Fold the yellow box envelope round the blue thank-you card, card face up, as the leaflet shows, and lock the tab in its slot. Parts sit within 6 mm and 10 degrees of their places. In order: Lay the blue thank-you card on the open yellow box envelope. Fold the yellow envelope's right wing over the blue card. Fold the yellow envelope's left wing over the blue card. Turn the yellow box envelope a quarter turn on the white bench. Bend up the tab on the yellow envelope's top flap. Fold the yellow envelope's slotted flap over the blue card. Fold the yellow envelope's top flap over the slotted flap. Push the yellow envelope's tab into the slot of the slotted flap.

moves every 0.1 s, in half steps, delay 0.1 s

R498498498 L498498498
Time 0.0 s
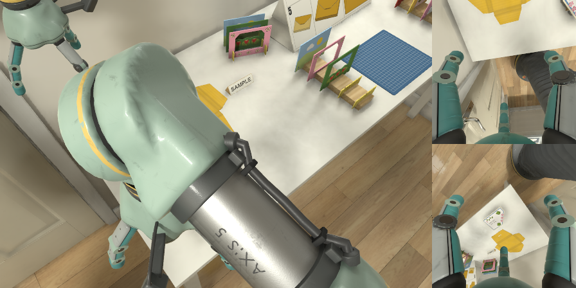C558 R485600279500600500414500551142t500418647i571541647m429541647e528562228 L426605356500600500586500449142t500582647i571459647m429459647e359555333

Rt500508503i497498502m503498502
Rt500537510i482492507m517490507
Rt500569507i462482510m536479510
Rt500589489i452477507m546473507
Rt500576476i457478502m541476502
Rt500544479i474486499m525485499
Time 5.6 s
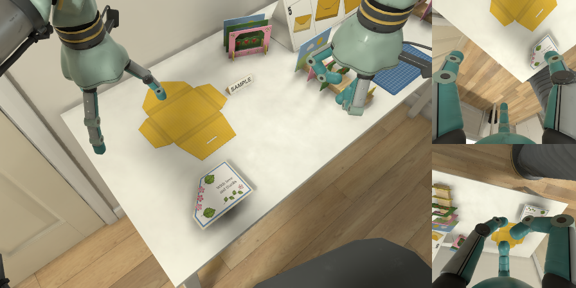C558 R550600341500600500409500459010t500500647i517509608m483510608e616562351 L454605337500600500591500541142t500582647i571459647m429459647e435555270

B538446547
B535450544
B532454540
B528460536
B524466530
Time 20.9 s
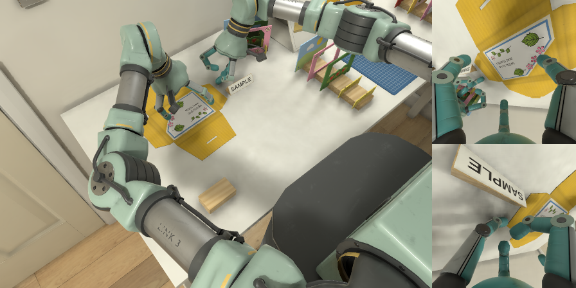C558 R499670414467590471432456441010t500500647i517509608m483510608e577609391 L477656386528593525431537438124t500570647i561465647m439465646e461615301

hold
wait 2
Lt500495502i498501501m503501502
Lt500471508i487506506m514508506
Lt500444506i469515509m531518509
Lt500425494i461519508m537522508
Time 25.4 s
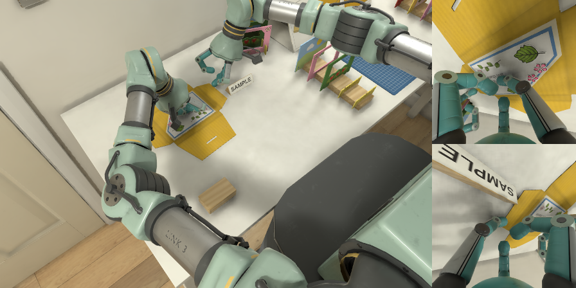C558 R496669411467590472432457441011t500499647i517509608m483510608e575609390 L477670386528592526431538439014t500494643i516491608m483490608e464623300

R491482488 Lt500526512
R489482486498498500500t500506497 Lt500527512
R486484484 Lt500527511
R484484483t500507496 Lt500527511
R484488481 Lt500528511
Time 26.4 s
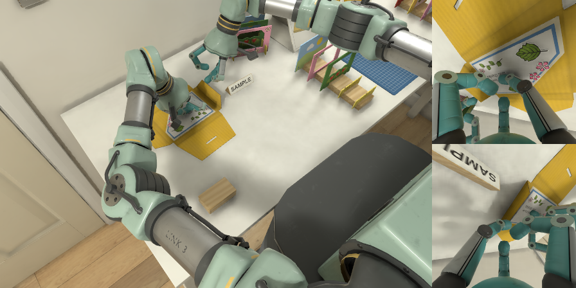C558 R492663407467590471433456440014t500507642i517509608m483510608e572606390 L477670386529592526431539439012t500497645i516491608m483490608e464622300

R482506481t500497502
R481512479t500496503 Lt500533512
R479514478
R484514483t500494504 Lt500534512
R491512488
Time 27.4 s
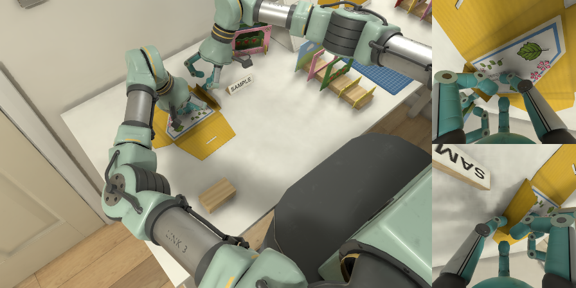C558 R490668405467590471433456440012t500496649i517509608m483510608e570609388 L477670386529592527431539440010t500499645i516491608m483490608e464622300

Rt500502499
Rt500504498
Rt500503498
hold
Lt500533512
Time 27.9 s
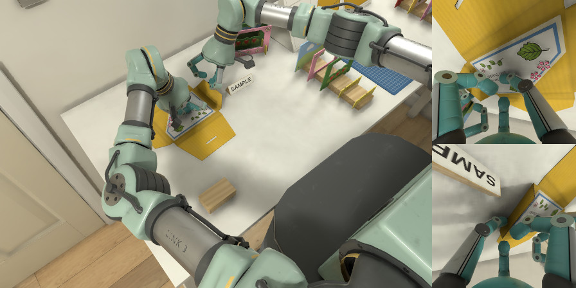C558 R491669406467590471433456441010t500499647i517509608m483510608e570609388 L477670386529592526431539440010t500498645i516491608m483490608e464622300

hold
Rt500501500
R498498498
hold
Rt500501499
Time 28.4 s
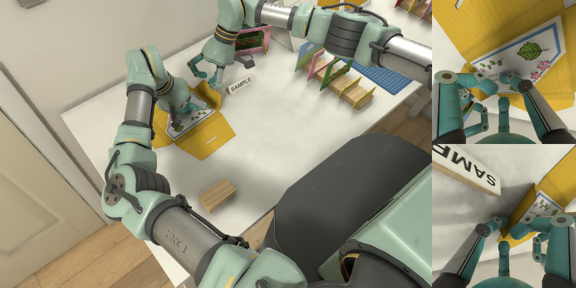C558 R491669406467590471433456440010t500500647i517509608m483510608e570609387 L477670386529592527431539440010t500498645i516491608m483490608e464622300

hold
hold
Rt500501500
R499500496
R494502491 Lt500534512
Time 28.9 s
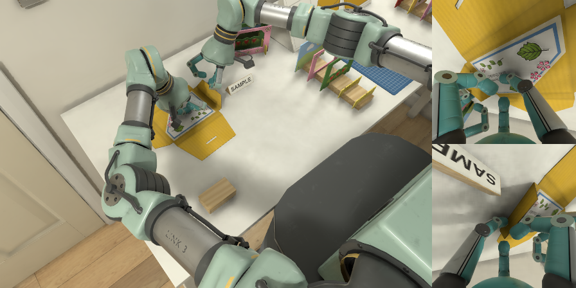C558 R490669406467590471433456440010t500500647i517509608m483510608e570609387 L477670386529592527431539440011t500498645i516491608m483490608e464622300

R491502488
R489502488
R492498490
R494496491 Lt500534511
R496492493
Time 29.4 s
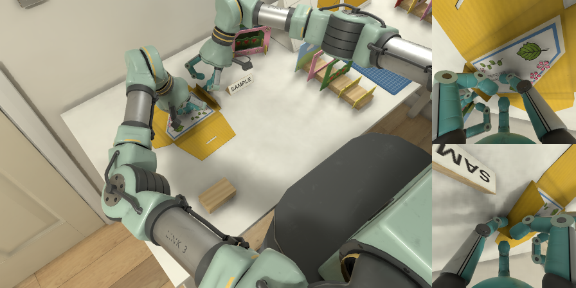C558 R489670405467590471433456441010t500499647i517509608m483510608e569609387 L477669386529592527431539440011t500498645i516491608m483490608e464622300

R496490493
R496490491 Lt500533511
R494490491t500503498 Lt500532511
R492490490
R491490488t500505497
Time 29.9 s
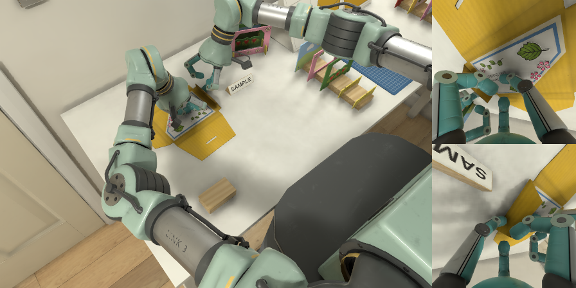C558 R489668405468590471432456441012t500496648i517509608m483510608e569609387 L477670386529592526431539439010t500498645i516491608m483490608e464622300

R489492486
R488494484t500508496
R486498483t500509495
R486500483t500510495
R486502483t500510494 Lt500531511
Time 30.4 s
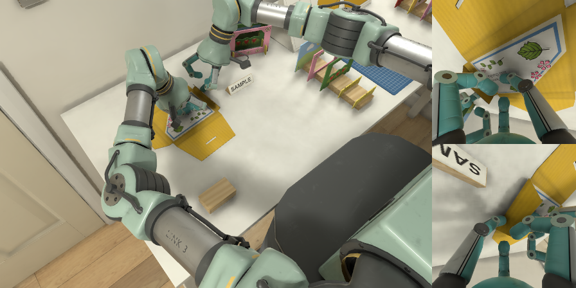C558 R487667404467590471432457440010t500500647i517509608m483510608e568608387 L477669386529592526431539439010t500499645i516491608m483490608e464622300

R489504486t500507496
R499498494
R507490503t500503498 Lt500531511
R515486511t500500501 L503506497
R520486516t500498501 L517464511
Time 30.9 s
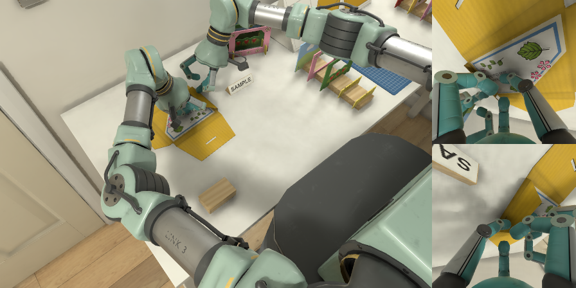C558 R487667403467590471433456440013t500506643i517509608m483510608e568608387 L477669386529592526431539439009t500500646i516491608m483490608e464622300

R519488514t500495503 L524442517t500529511
L519448512t500526508
hold
Rt500498501 Lt500485496
Lt500477494
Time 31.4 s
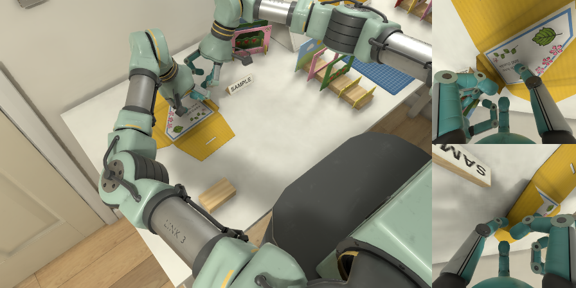C558 R489665405467590471433456440010t500501646i517509608m483510608e570607388 L480662388528593525431537438027t500527656i516491608m483490608e464617303

L502496498t500479494
Lt500485494
Lt500490496
R505498497 L504498499
hold
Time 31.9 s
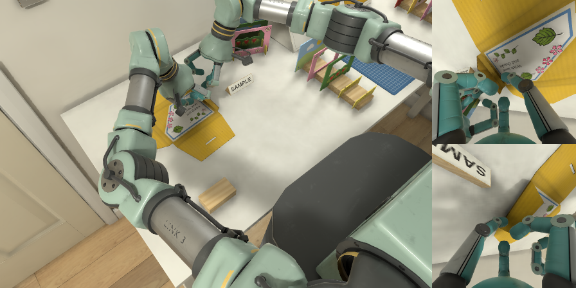C558 R489665405467590471433456440010t500500647i517509608m483510608e571607388 L480662388528593525431537438010t500500647i516491608m483490608e464617303

L502498500
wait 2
L502496498
L500498498
R506500491 L488508492
R509502486 L473522489
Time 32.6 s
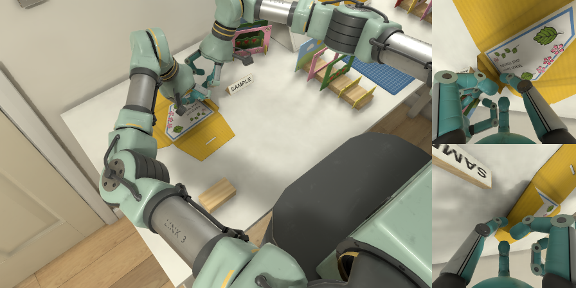C558 R489666405467590471433456441010t500500647i517509608m483510608e571608389 L480662389528593525431537439010t500500647i516491608m483490608e464617304

R509506484 L469534488500498500500
R505504485 L478536490
R501504487 L488538490
R500504490 L490540490
R496502489 L494528491
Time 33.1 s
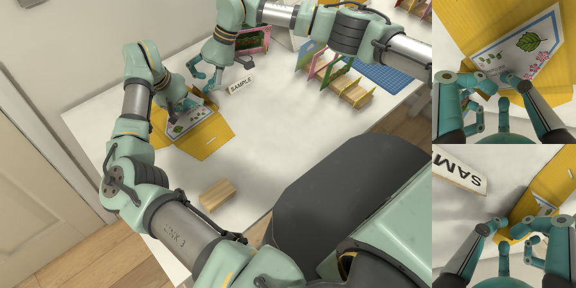C558 R490667403467590471433456440010t500500647i517509608m483510608e573610389 L475669387528593525431538438012t500496645i516491608m483490608e464621301

R489500486 L499522494t500505503
R487500486 Lt500510506
R487500486500498500500 Lt500512507
R489502488 Lt500513507
R489502488 Lt500515508
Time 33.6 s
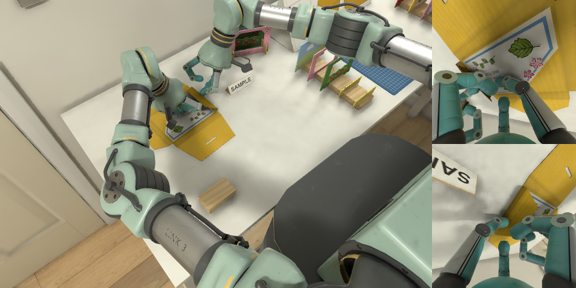C558 R488667400467590471433456440010t500501646i517509608m483510608e571610388 L474671386528592526431538438016t500490641i516491608m483490608e464621301

Rt500499501 Lt500517509
Lt500516510
R507496503 Lt500518510
R512492508 L504508499t500519511
R519486514 L514474509t500520511
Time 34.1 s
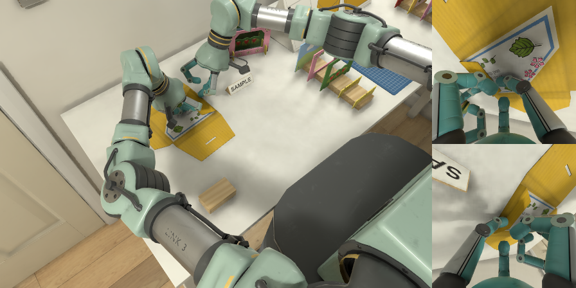C558 R487667399468590471433456440010t500500647i517509608m483510608e571610388 L474671386528592526431538438015t500492641i516491608m483490608e464621301

R522486516 L527438521t500521511
R517488513 L527436521t500520509
L519456510t500505502
Lt500491496
R501494496 Lt500487495
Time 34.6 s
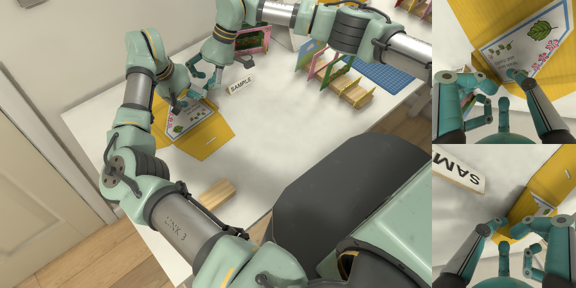C558 R490666403468590470433456440010t500500647i517509608m483510608e574609390 L478662390528593525431537438018t500513652i516491608m483490608e464616304

Lt500490496
Lt500495498
hold
R503486497 L496498491
R503466497e496492499 L481500476
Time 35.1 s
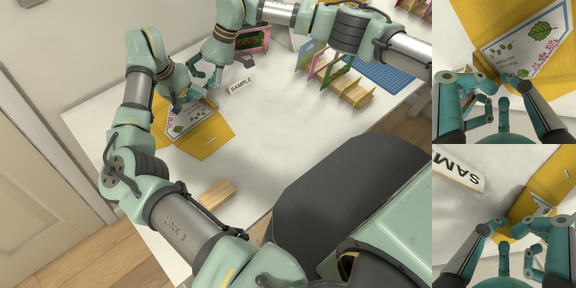C558 R490665402468590470433456440010t500500647i517509608m483510608e573608390 L478662389528593525431537438010t500500647i516491608m483490608e464616304

R495448487502500500500 L462504457502500498500
R476444466503500497500 L449506443503500497500e469520451
R457454444 L439510433503500495500
R443472426505500495500 L434510428503500497500
R438488417505500495500 L431512425503500495500
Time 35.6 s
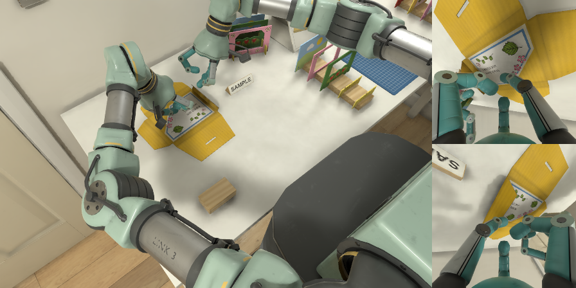C558 R484656395469591472432458439010t500500647i517509608m483510608e569604388 L466664378530592527432540439009t500500647i516491608m483490608e456620292

R435498414505500495500 L433512424503500495500
R445516426503500495500 L433514426503500495500
R465550450 L438514431503500497500
R484570473 L446516440
R498568490 L460518455502500500500
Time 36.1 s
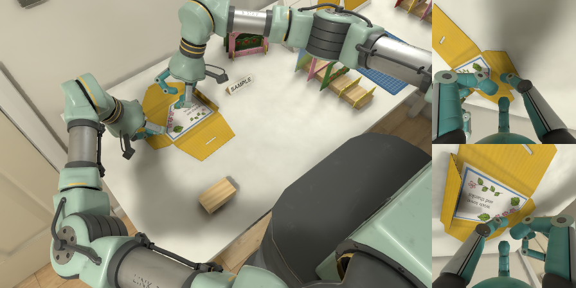C558 R472663381473593474431463438010t500500647i517509608m483510608e558607380 L451668362532590529433543440009t500500647i516491608m483490608e449622277

R504552499 L478514474
R509544506502500502500 L496508493
R511536506 L511502506
L517498511
Rt500493504 L515498511
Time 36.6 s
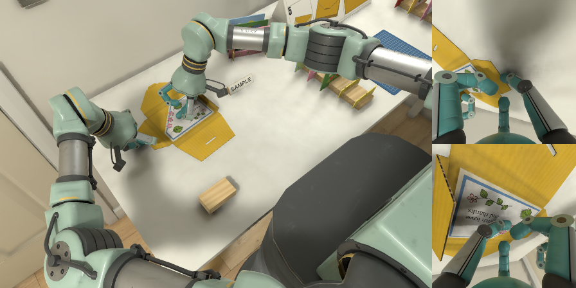C558 R473671382471593475431462438016t500510641i517509608m483510608e558612379 L450670360532590530433544440010t500500647i516491608m483490608e449623275

Rt500489506
Rt500488507 L505500505
Rt500489507 Lt500499499
Rt500487508
Rt500486509 Lt500499499
Rt500484510 L505498505
R503512497t500483511 L505494505
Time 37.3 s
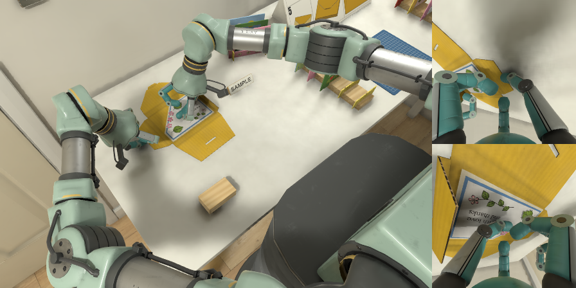C558 R473671382471593475431462438016t500509640i517509608m483510608e558612379 L450670360532590529433544440010t500501647i516491608m483490608e449623275

Rt500482511 L506488507t500498499
Rt500481511 L508484509
Rt500479511 L510480508t500496498
Rt500478511 L512480510
Rt500477512 L512482510t500494497
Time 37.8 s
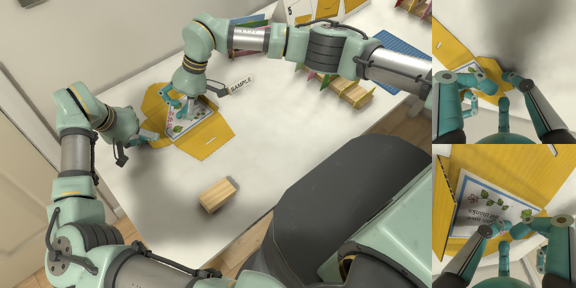C558 R473671382471592475432462438015t500508642i517509608m483510608e558612379 L450667361532590529433543439012t500504648i516491608m483490608e448622276

Rt500476512 L515484513t500493497
Rt500474512 L517486515t500492496
Rt500474512 L520488516t500491496
Rt500473512 L520490516t500490495
Rt500472512 L522490518t500489495
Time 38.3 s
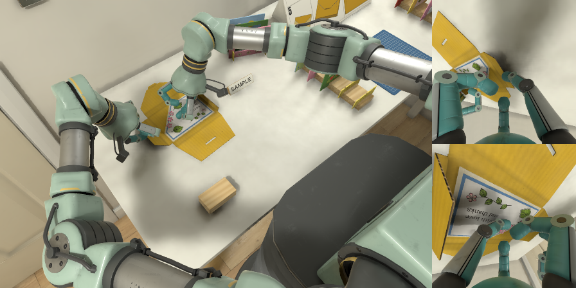C558 R473670382471592475432462438014t500506644i517509608m483510608e558612379 L451664362532590529433543439010t500500647i516491608m483490608e448620277

Rt500471512 L522494518t500493496
Rt500470512 L520496516t500498499
L517500515t500503501
Rt500468513 L520506516t500504502
L523512520t500502502
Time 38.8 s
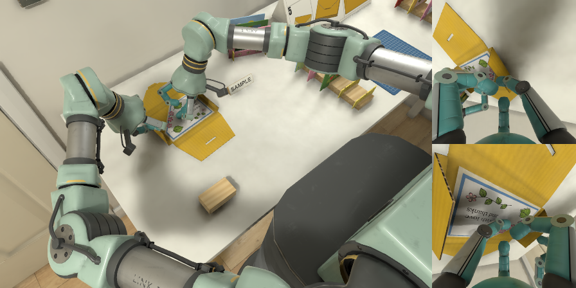C558 R473670382471592475432461438013t500505644i517509608m483510608e558612379 L456663366532590530433544440015t500492642i516491608m483490608e450620280

Rt500467513 L523514522t500503503
Rt500467512 L520514518t500504503
L513512512t500506504
Rt500467512 L502510500t500508505
L490510490500498500500t500508504
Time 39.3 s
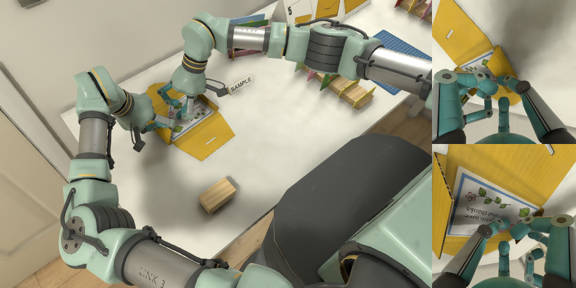C558 R473670382471592475432461438013t500505644i517509608m483510608e558612379 L459666369532590529433544440013t500495645i516491608m483490608e452622283

Rt500466512 L482514481t500508504
L482518481t500507503
L487518486t500505502
L492510493t500502501
Lt500497499
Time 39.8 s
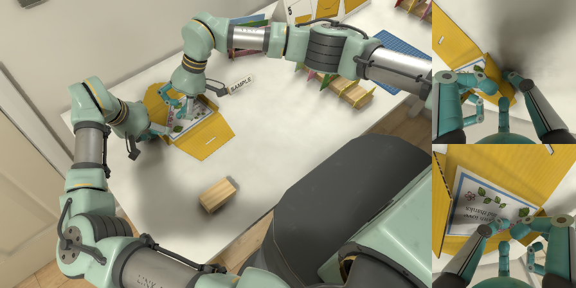C558 R473670381471592475432461438012t500504645i517509608m483510608e558611379 L455669366532590530434544439012t500503648i516491608m483490608e451623280

hold
Rt500467511 Lt500498499
Rt500468511 Lt500498499
Rt500467511
Rt500468512 Lt500498499
Rt500468512 L503498503
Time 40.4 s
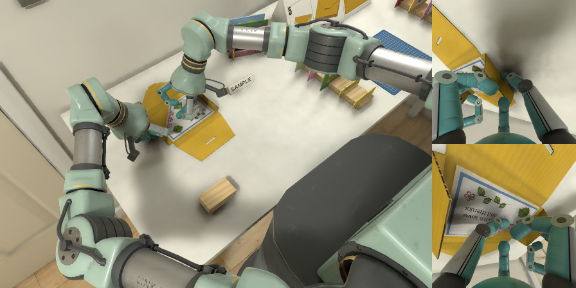C558 R472670381471592475432461438012t500503644i517509608m483510608e558611379 L455670366532590530434544439010t500501647i516491608m483490608e451623280

Lt500498499
Rt500468512
hold
Rt500467512 Lt500499499
hold
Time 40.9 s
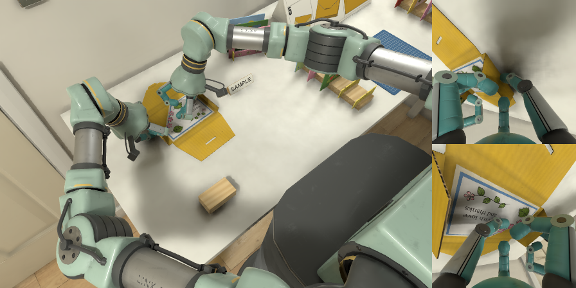C558 R472670381471592475432461438012t500503644i517509608m483510608e558611379 L455670366532590530434544439010t500500647i516491608m483490608e451623280

Lt500499499
Rt500466512
L505500505
L508502507
L510502508
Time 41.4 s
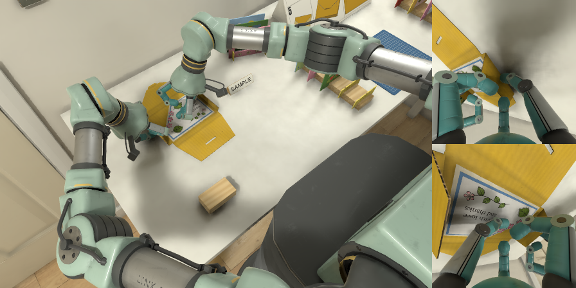C558 R472670381471592475432461438011t500502644i517509608m483510608e558611379 L455670366532590530434544439010t500500646i517491608m483490608e451623280

Rt500466512 L510502508500502500500
L510498508
L509494506
Rt500466513 L508492507e506504509
Rt500465513 L508490507t500497499
